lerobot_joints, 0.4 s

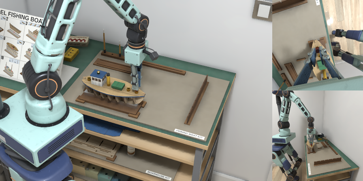R joints 26 19 15 124 -9 38 68, 406 -87 945, 0 -1 -100, -96 -29 1, 14. Torso joints 378. Camera -630 -931 2017, 60 49 -64, 64 -77 0
{"j1.pos": 25.7, "j2.pos": 19.1, "j3.pos": 14.7, "j4.pos": 124.2, "j5.pos": -8.7, "j6.pos": 37.8, "j7.pos": 68.1, "grip.pos": 10, "t1.pos": 378.0}

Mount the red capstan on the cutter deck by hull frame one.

{"j1.pos": 27.3, "j2.pos": 20.2, "j3.pos": 16.6, "j4.pos": 124.5, "j5.pos": -10.4, "j6.pos": 36.7, "j7.pos": 69.6, "grip.pos": 0, "t1.pos": 377.8}
